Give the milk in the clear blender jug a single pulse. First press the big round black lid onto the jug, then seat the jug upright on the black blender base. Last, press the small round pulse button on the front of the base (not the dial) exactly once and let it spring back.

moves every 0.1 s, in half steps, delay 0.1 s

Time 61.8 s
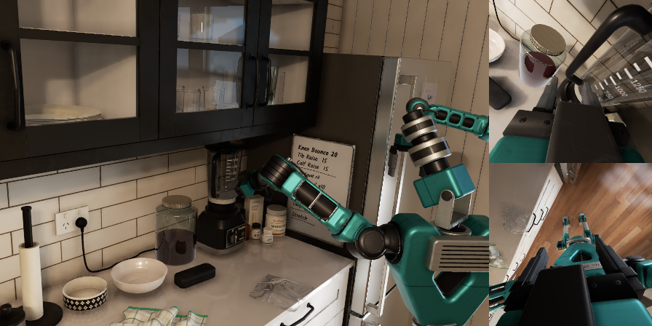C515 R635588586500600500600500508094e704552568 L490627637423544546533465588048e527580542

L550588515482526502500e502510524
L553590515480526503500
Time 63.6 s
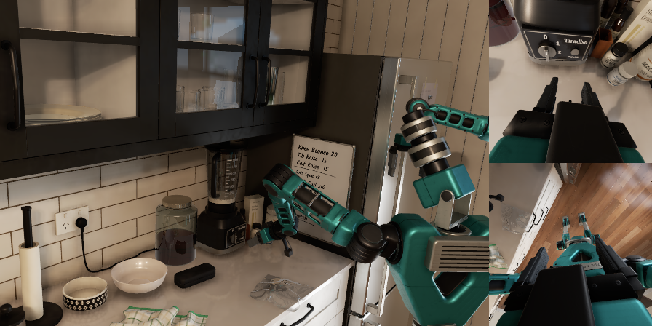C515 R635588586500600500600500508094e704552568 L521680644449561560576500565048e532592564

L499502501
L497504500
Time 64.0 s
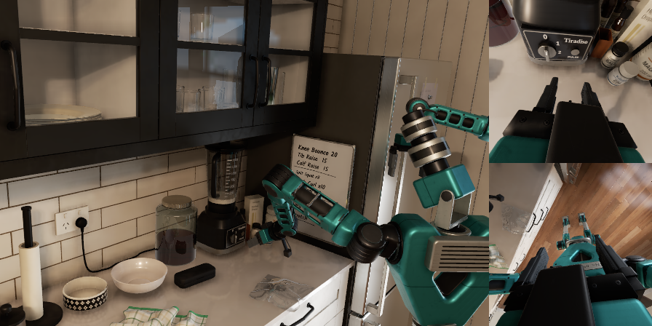C515 R635588586500600500600500508094e704552568 L520680644450561561577500564048e531592564

hold
L499500501500500500460
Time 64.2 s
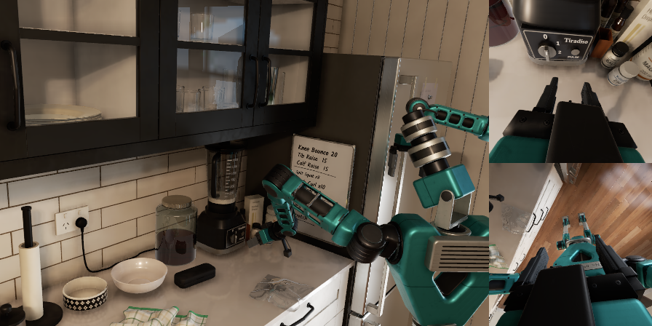C515 R635588586500600500600500508094e704552568 L520680644450561561577500564048e531592564

L495500509500500500460
L490500516500500500460
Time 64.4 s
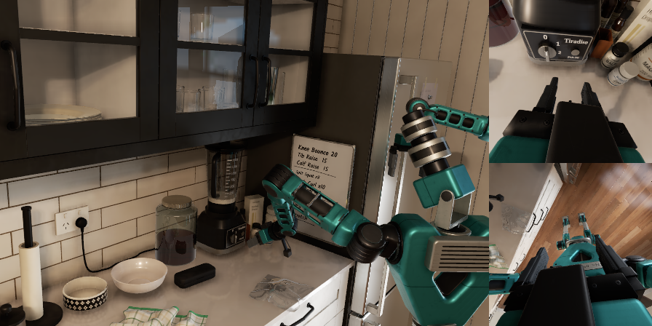C515 R635588586500600500600500508094e704552568 L520680644450561561577500564046e531592564

L486500520500500500460
L482500524
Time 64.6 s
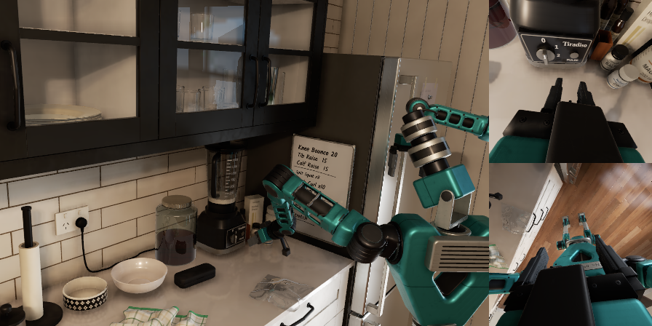C515 R635588586500600500600500508094e704552568 L519680647450561561577500564028e532592564

L481498526500502500500
L482498524
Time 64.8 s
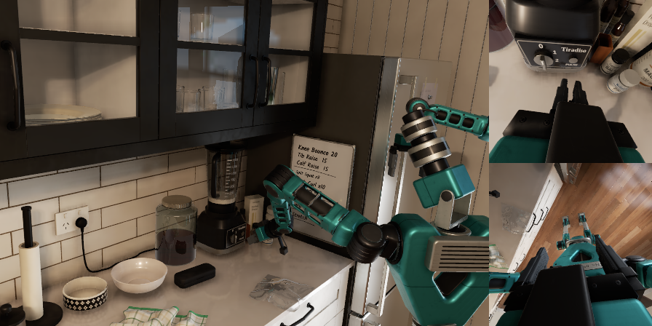C515 R635588586500600500600500508094e704552568 L516680649450561561577500564010e532593566

L482500522
L483498520
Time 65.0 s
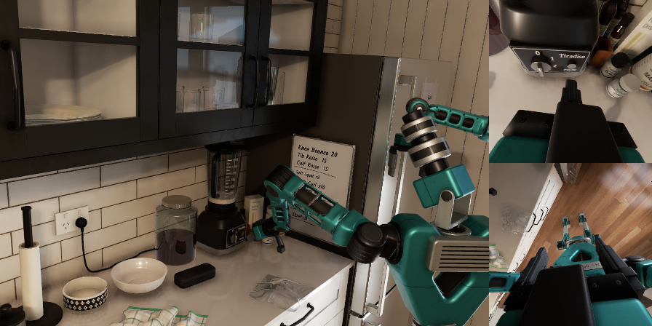C515 R635588586500600500600500508094e704552568 L514680652450562561577500563000e533594567

L485500516
L486500512
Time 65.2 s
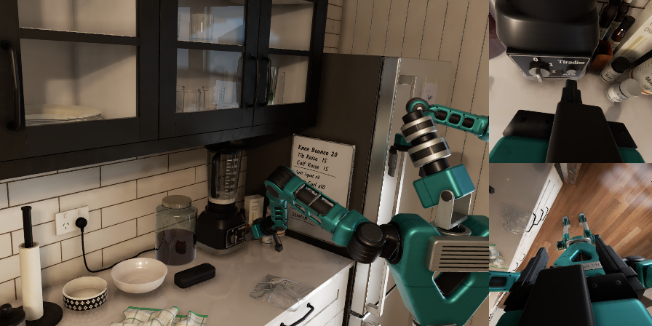C515 R635588586500600500600500508094e704552568 L513680654450562561577500563000e534594568

L487500510
L489498509
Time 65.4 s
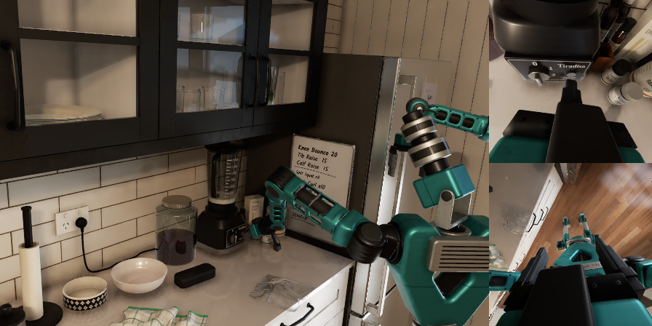C515 R635588586500600500600500508094e704552568 L511680655450562561577500563000e534595569

L490496510
L490496510501500501500
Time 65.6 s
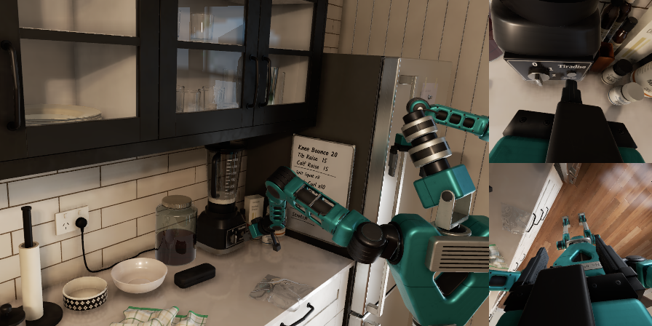C515 R635588585500600500600500508094e704552568 L511680655451562561578500563000e534595569

hold
hold
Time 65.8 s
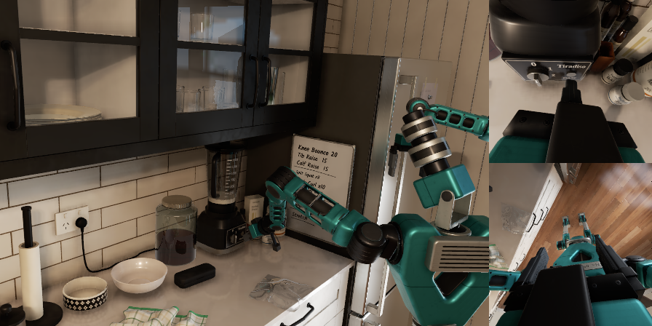C515 R635588586500600500600500508094e704552568 L511681655451563561578500563000e534595569

hold
hold
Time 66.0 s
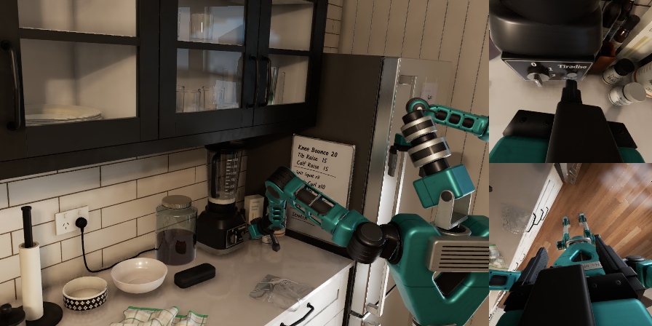C515 R635588586500600500600500508094e704552568 L511681655451563560578500563000e534595569

hold
L500488503
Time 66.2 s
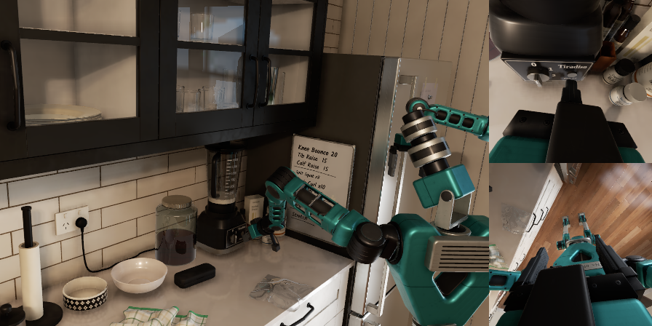C515 R635588586500600500600500508094e704552568 L511681656451563560578500563000e534595569

L507488496
L518490484
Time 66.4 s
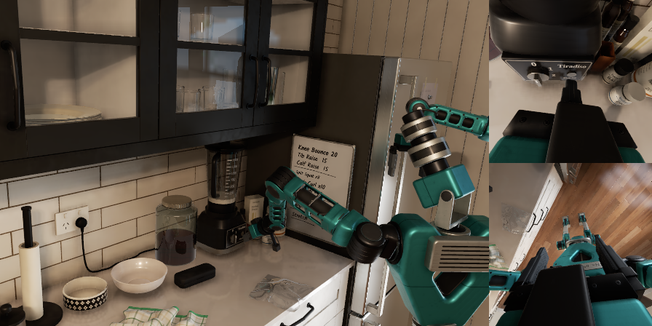C515 R635588586500600500600500508094e704552568 L511680655451563561578500563000e534595569

L528498477e497490492
L524500481
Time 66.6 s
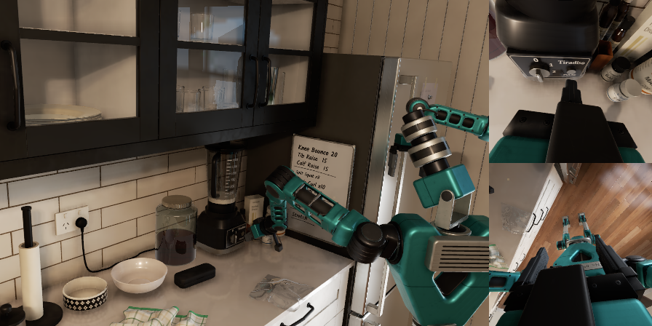C515 R635588586500600500600500509094e704552568 L514680653450562561578500563000e533594568

L515502487
L507502493
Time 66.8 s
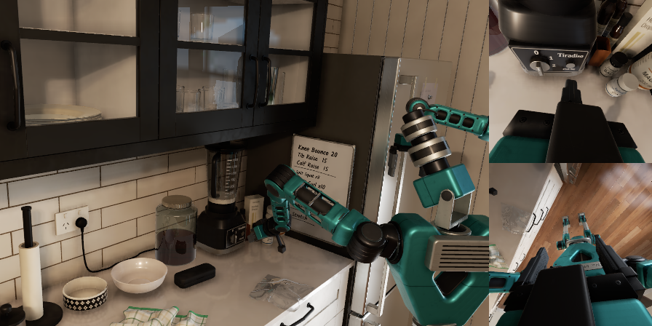C515 R635588586500600500600500509094e704552568 L516680651450562561578500563000e533593567

L503500497
hold
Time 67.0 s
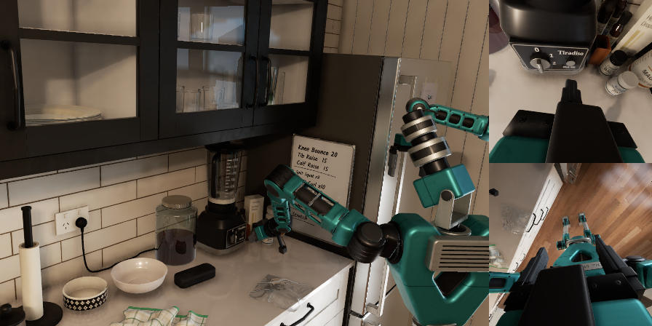C515 R635589586500600500600500508094e704552568 L517680651450561561578500563000e533593567

hold
L506492494500500500540
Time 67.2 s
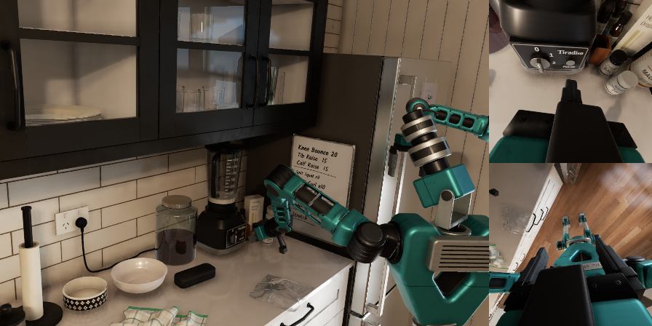C515 R635588586500600500600500508094e704552568 L517680650450561561578500563000e533593567

L514482488500500500540
L524470478500500500540
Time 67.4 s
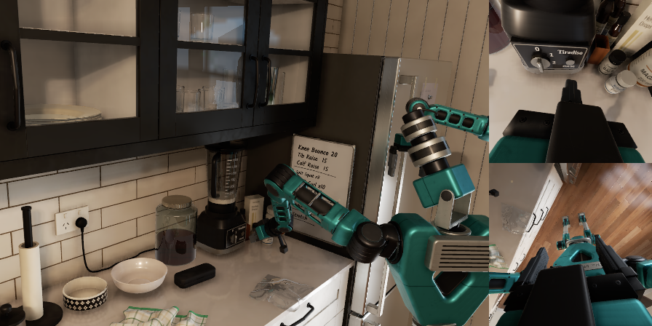C515 R635588586500600500600500508094e704552568 L518678650450561561578500563000e533592566

L533458471500500500540
L538452467500500500540e491474463
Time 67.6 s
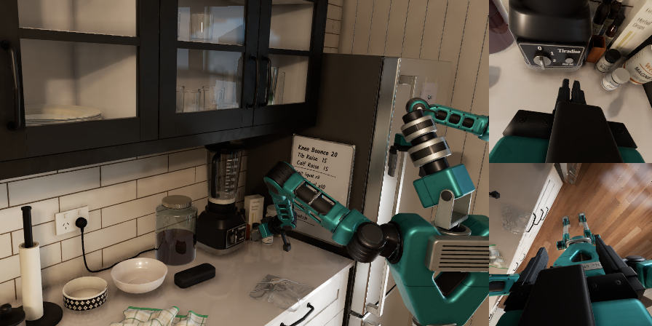C515 R635588586500600500600500508094e704552568 L521675647450561561578500563013e532590564

L539452468500500500540e488480461
L539452468500500500540e494476466
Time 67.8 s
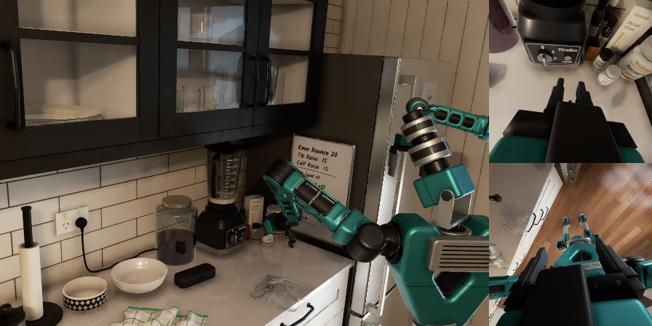C515 R635588586500600500600500508094e704552568 L525669643451561561578500563031e531587560

L538454470499500501540
L526466478499500501540
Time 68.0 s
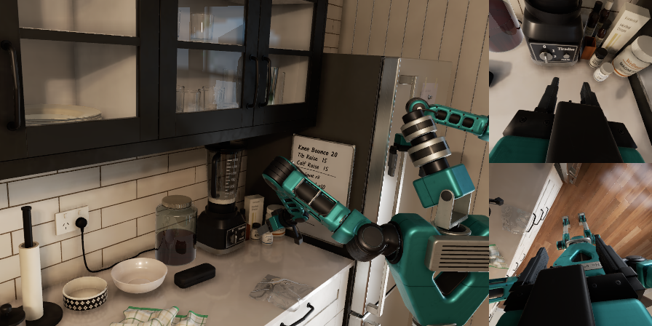C515 R635588586500600500600500509094e704552568 L530664639451561562578500563049e531584556

L515480487500500500540
L507492493
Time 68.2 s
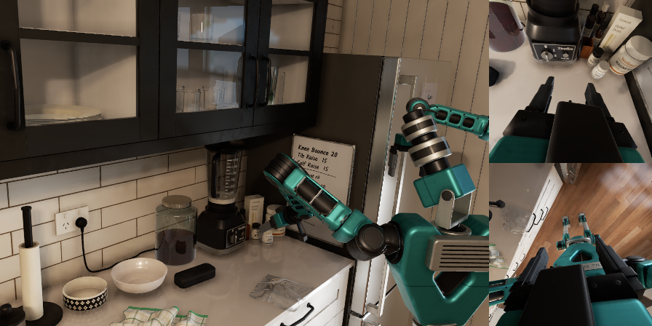C515 R635588585500600500600500509094e704552568 L532660637450561561578500563067e531581553

hold
hold
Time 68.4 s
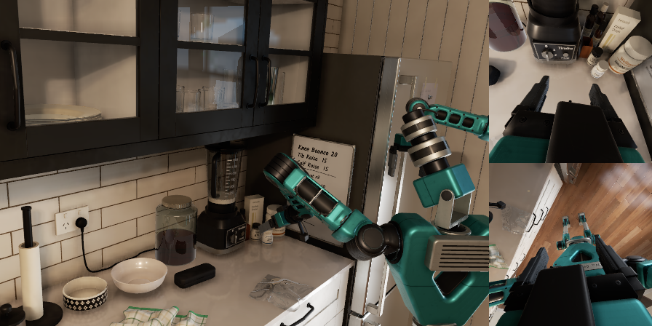C515 R635589586500600500600500508094e704552568 L533660636450561561578500563085e531581553

hold
hold
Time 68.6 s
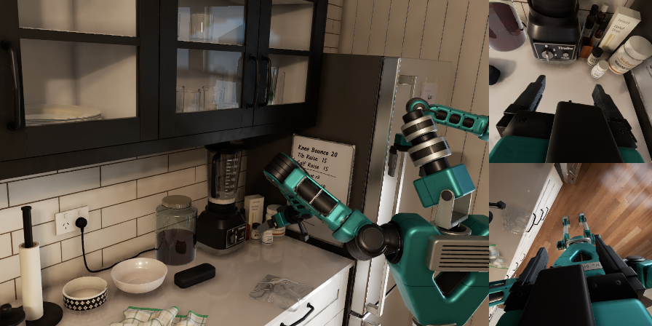C515 R635588586500600500600500508094e704552568 L533660636450561561578500563094e531581553

hold
hold
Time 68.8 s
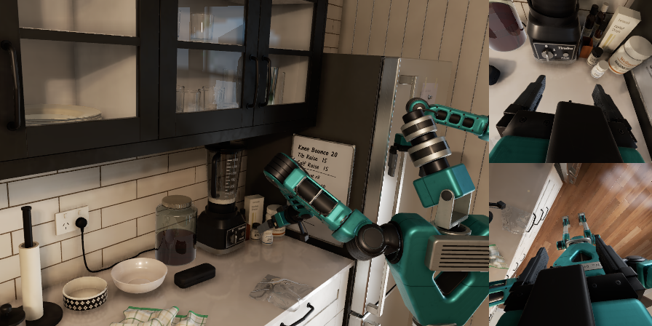C515 R635588586500600500600500508094e704552568 L533660637450561561578500563094e531581553

hold
hold
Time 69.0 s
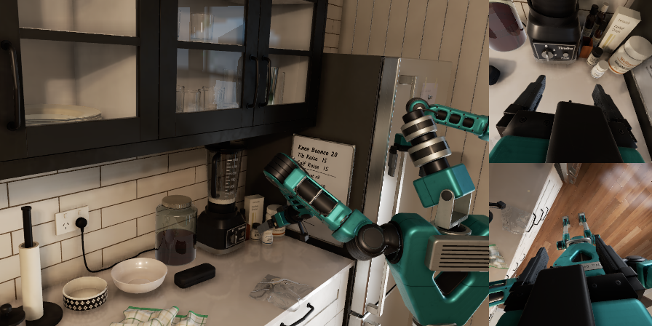C515 R635588586500600500600500508094e704552568 L533660637450561561578500563094e531581553

hold
hold
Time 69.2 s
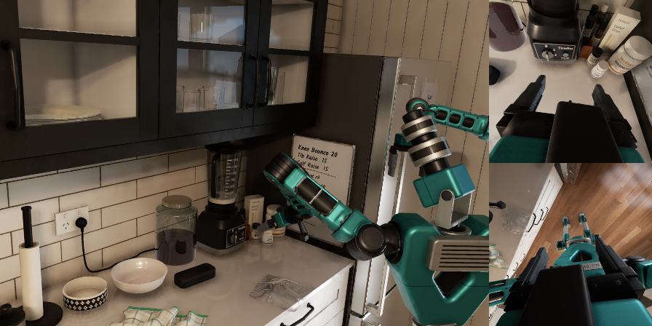C515 R635588586500600500600500508094e704552568 L533660637450561561578500563094e531581553

hold
hold
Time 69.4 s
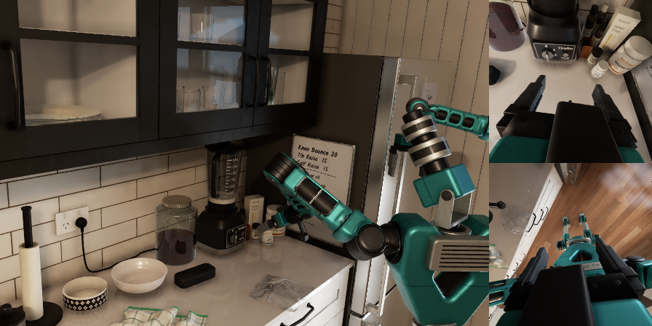C515 R635588586500600500600500508094e704552568 L533660637450561561578500563094e531581553

hold
hold
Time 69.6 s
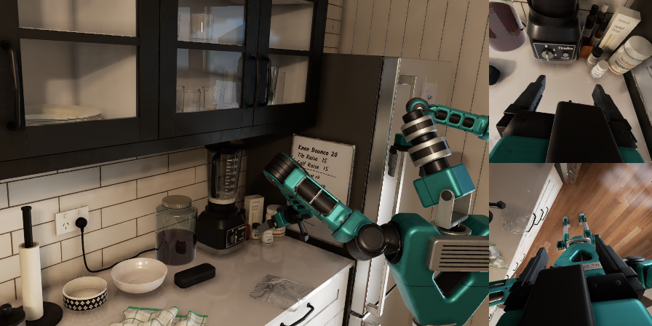C515 R635588586500600500600500508094e704552568 L533660637450561561578500563094e531581553

hold
hold
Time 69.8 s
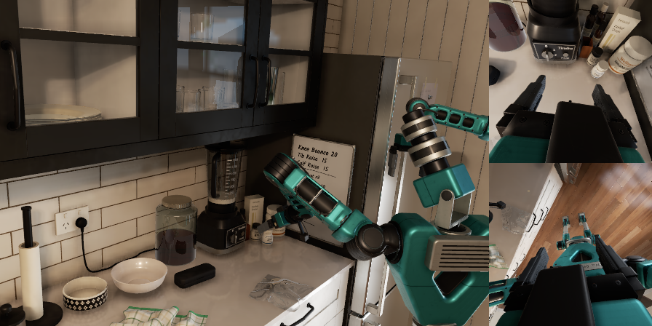C515 R635588586500600500600500508094e704552568 L533660637450561561578500563094e531581553

hold
hold
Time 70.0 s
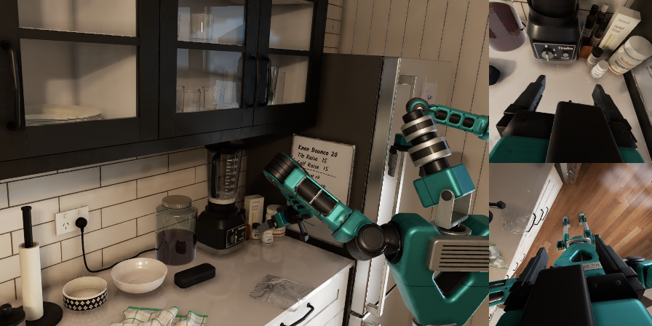C515 R635588586500600500600500508094e704552568 L533660637450561561578500563094e531581553

done
